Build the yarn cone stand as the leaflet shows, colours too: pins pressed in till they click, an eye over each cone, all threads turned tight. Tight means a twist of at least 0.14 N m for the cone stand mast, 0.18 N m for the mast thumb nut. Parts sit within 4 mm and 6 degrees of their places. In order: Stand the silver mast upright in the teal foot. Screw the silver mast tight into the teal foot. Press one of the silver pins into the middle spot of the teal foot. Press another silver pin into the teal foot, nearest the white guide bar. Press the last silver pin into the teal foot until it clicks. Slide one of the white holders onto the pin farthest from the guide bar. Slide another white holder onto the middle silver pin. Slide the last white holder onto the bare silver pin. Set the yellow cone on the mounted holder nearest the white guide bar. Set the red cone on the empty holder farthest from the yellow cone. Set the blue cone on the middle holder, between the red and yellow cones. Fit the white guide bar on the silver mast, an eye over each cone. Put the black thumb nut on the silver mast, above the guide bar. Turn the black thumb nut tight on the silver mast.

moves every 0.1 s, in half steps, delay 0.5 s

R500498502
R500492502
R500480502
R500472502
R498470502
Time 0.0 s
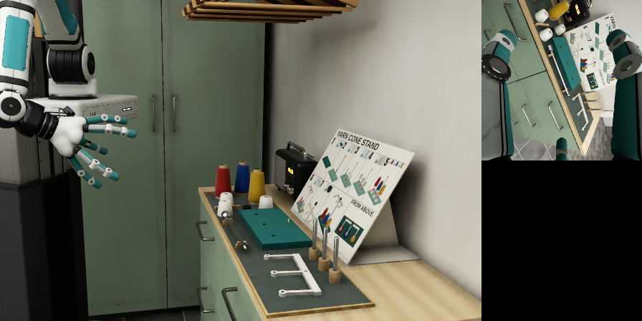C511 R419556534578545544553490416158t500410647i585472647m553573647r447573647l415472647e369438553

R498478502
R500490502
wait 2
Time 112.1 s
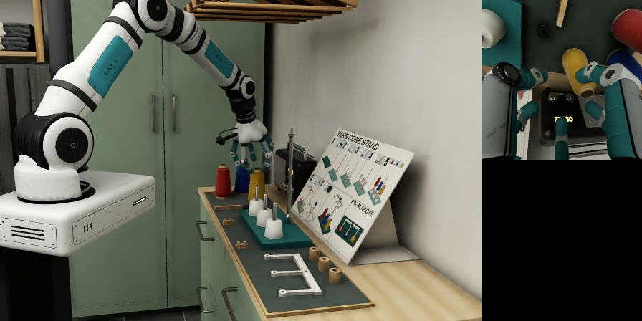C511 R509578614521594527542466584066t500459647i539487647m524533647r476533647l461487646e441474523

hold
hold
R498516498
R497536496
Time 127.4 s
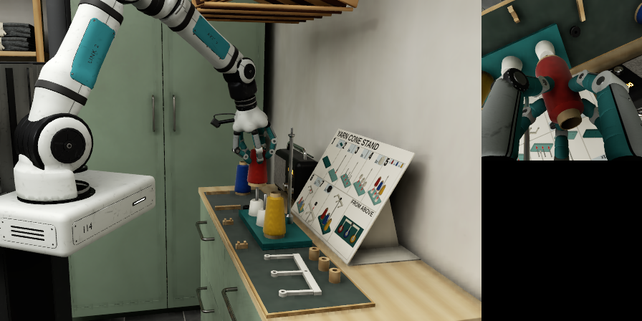C511 R509567583522595522585471543041t500471646i526492646m518523646r483523646l474491646e433460503

R499548496
R499532496
R497514496
hold
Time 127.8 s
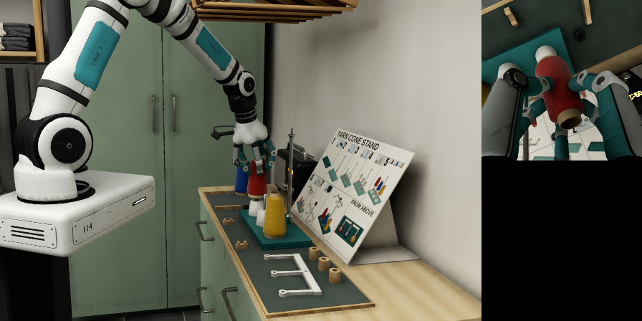C511 R509577583522595522585471543041t500471646i526492646m518523646r483523646l474491646e436462507

hold
hold
Rt500513495i483505492m487485492r513486492l517506492
Rt500501500i499500500m500499500r500499500l501500500
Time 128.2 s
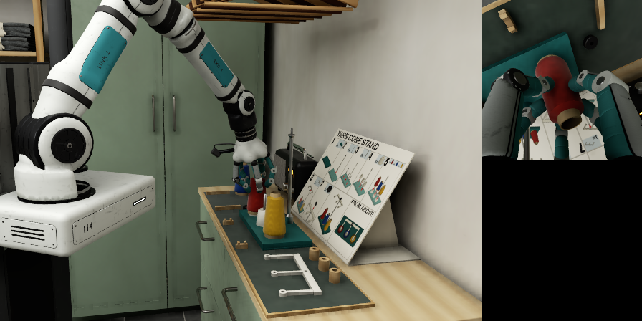C511 R509588583522595522585471543041t500471646i526492646m518523646r483523646l474491646e440466510

R498496500t500499500i501500500m500501500r500501500l499500500
R498496500
R500496498t500500499i500500499m500500499r500500499l500500499
R500494498t500500499i500500499r500500499l500500499
Rt500496500i504498500m502503500r498504500l496499500
R498496498t500490500i510496500m505508500r494509500l489497500
Rt500489500i510496500m505509500r494509500
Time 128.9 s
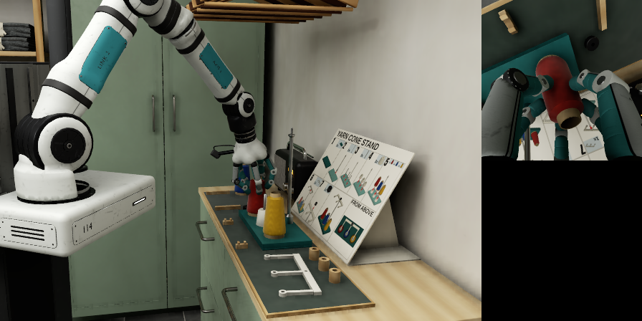C511 R509588583522595522585470543045t500470647i528491646m519525647r482524647l472491647e440466510

Rt500494500i507498500m503506500r496506500
R498496498
R498478498
R500458498
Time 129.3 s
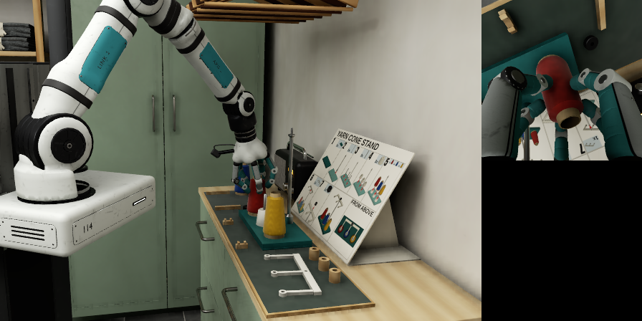C511 R509588583522595522585470543048t500468646i529491646m520526646r481525646l471490646e440466510

R500436500
R497426507
R492444542502498500500
R488470579504494499500
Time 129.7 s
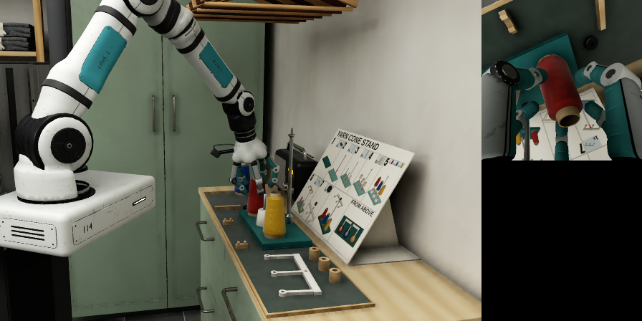C511 R509588583522595522585470543066t500459646i538487646m524533646r476533646l461488646e439466510

R488492598504494499500
R486502600506494499500
R484506599506494501500
R484508599506494501500
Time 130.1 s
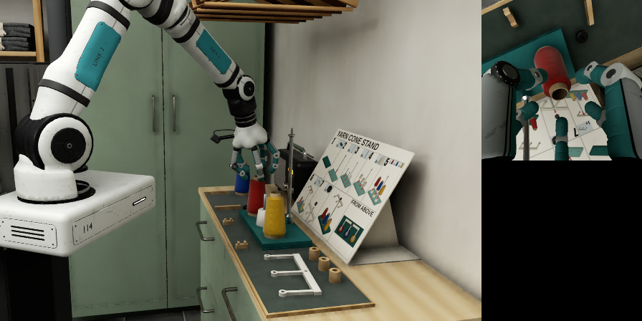C511 R509575583522595522585470543066t500459646i539487646m524533646r476533646l461488646e435462506

R486510600506494499500
R486510600506494499500
R486508600508494499500
R486508598508494499500
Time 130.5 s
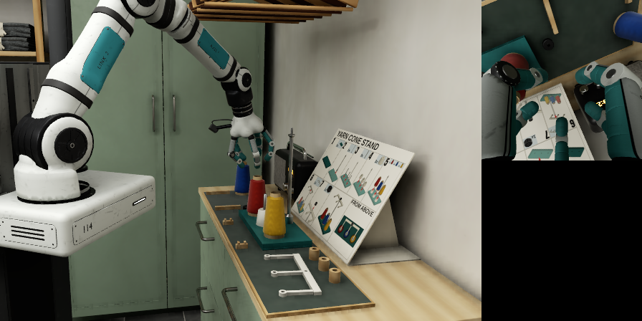C511 R506572603521594526583469546066t500459646i539487646m524533646r476533646l461488646e437467515

R485508594506494499500
R486508590506496499500
R489506571506496499500
R492504546
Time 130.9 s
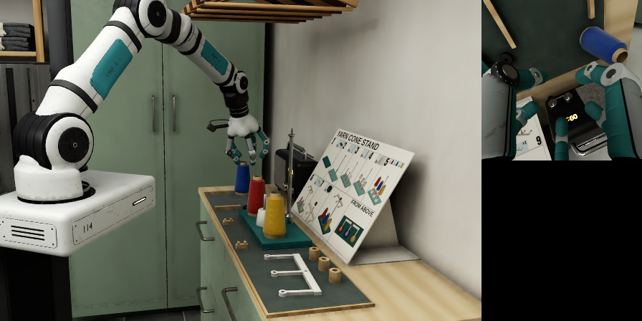C511 R503575626520593530581467548066t500459646i539487646m524533646r476533646l461488646e440477528

R496500521504498499500
hold
R500496498
hold
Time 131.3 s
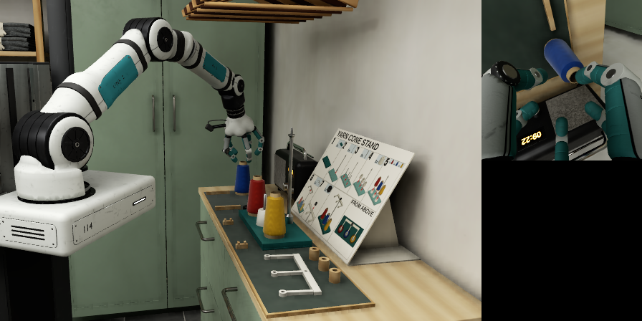C511 R500577648519592534579465550066t500459646i539487646m524533646r476533646l461488646e441490540

R500502498
R499518496
R499536496
R497550496
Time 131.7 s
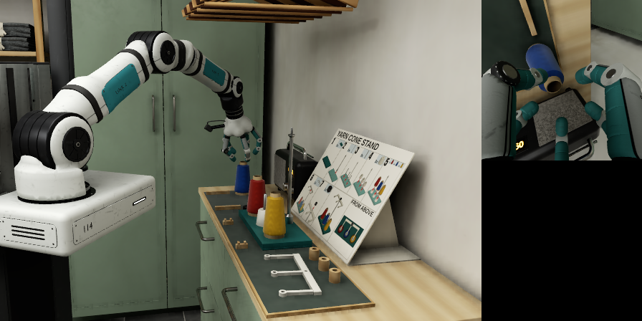C511 R499578654519591536578464551066t500459646i539487646m524533646r476533646l461488646e441495543

R498554498m500499500r500499500l501500500
R500546498t500504500i496501500m498496500r503496500l504501500
R500532498t500508500i493502500m496494500r505494500l508502500
R499516496t500510500i490503500m494492500r506492500l510503500
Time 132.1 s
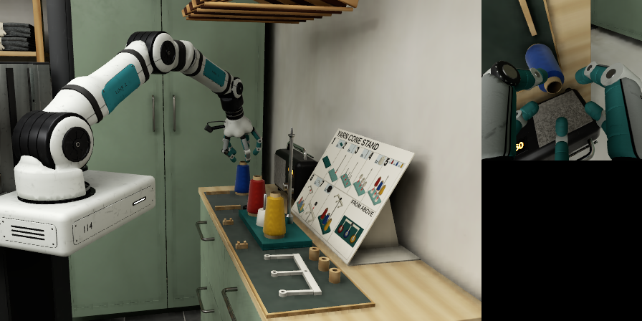C511 R499579654519591536578464551066t500459646i539487646m524533646r476533646l461488646e442496544

R497504496t500511500i490503500m493491500r507491500l511504500
Rt500501499i499501499m499499499r501498499l502501499
Rt500507496i489504494m493490494r507490494l512504494
Rt500517490i478507486m484479485r515479485l524508485
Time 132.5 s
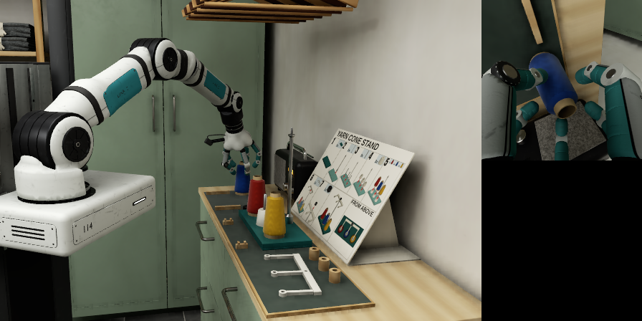C511 R499591654519591536578464551064t500460646i538488646m524532646r476532646l462488646e443500545

Rt500524487i470509481m480473480r519474480l532510480
Rt500522488i473509484m481476482r518476482l530510481
Rm482477484l530509481
Ri475509485r518477483
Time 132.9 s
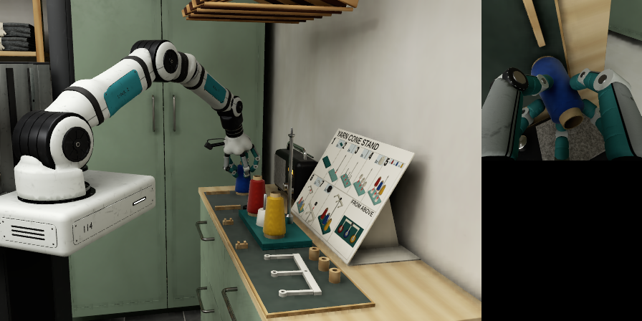C511 R499593654519591536578464551047t500469647i528491646m519526647r482525647l470491647e443501546

Rl531509481
R500496498
hold
hold
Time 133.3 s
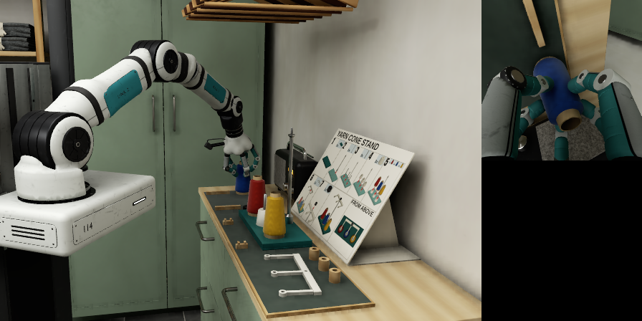C511 R499593654519591536578464551041t500470644i525491643m517522643r483522644l472491645e443501546

hold
R499478496
R498458490500502500500m481478484l531508481
R491444463500506500500
R483444432498508502500
R480446412498510502500
R479454406498510502500
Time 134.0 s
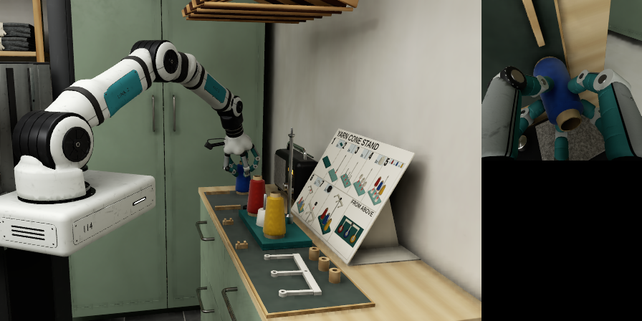C511 R499593654519591536578464551041t500471644i525491643m517523643r483522644l472491645e443501546

R478460404496510503500
R478462402496512503500
R478464402496512501500
R479462400496510501500
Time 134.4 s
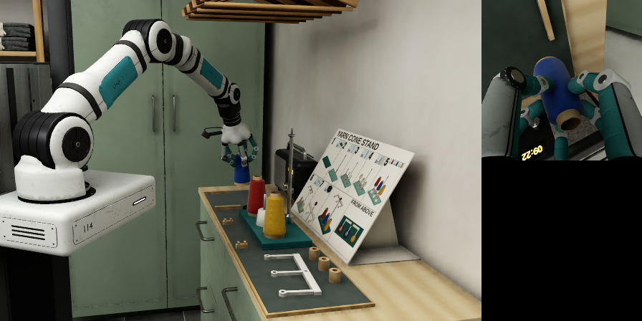C511 R497581644520592535581465547041t500471644i525492643m517523643r483522644l472491645e440489539

R483462399496510503500
R490462400498512502500
R496460403498512502500i474508485m481479485l532507480
R504460402496510503500
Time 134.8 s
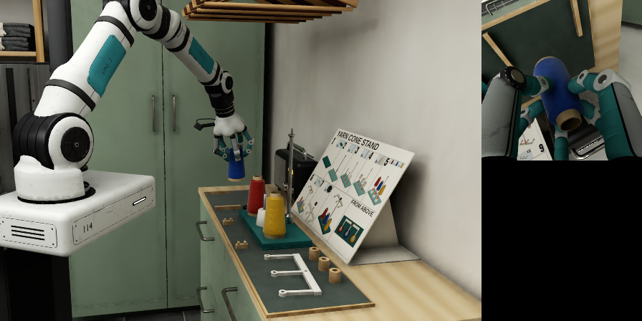C511 R492573623521592532585466541041t500471644i525492643m517523643r483522644l472491645e434472525

R517460403496510501500
R529460405496512501500
R545462412498512500500
R558464418498510500500
